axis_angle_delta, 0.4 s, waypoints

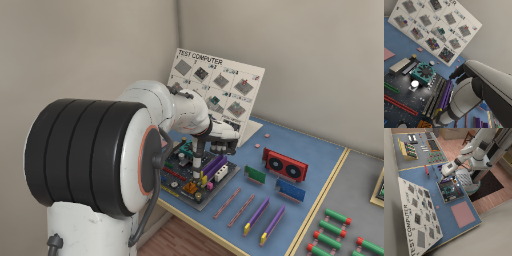R 592 423 72, 0 0 -100, 97 24 0, 90, tips 22 -9 177, 21 142 178, 9 64 89, -15 61 79, -31 59 72. Base. Camera 136 -100 667, 49 67 -56, 79 -61 -4

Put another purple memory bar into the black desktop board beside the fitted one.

position: 0.0 0.0 -0.2; rotation: 0.95 -0.32 -0.01 0.2; gripper: 7.5; thumb: 0.0 2.2 0.3; index: 0.0 -1.7 0.4; middle: 0.0 0.0 0.0; ring: 0.0 0.0 0.0; little: 0.1 0.0 0.0
